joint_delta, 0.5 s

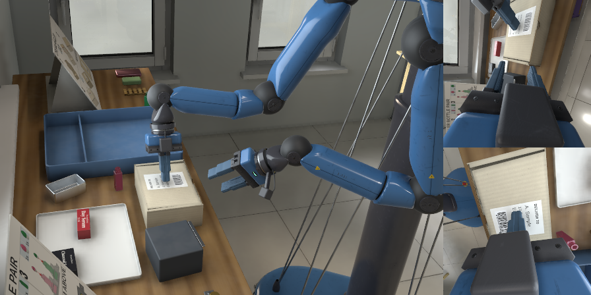R joints -3 23 79 22 -100 -86, 566 -104 92, -2 37 -93, 100 6 1, 0. L joints -28 -20 124 -1 -50 -70, 444 24 157, 73 -37 -58, -63 -4 -77, 50. Torso joints 680. Base. Camera 736 1107 925, -22 -83 -51, -97 22 7

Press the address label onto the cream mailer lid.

R500473558502471512500 L523491518525481471500
